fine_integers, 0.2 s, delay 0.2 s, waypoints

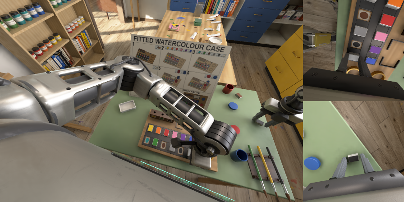R 486 -387 21, 0 -1 -100, -34 -94 1, 42. L 233 -95 35, 0 0 -100, 100 6 0, 29. Base. Head 20 56. Camera 107 25 510, 53 19 -83, 34 -94 0
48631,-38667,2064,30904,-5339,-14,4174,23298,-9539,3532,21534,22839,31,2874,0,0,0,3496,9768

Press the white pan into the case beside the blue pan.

48599,-38749,1955,30909,-5339,-23,4174,23298,-9539,2732,21456,22968,38,0,-71,4,-2,3474,9760
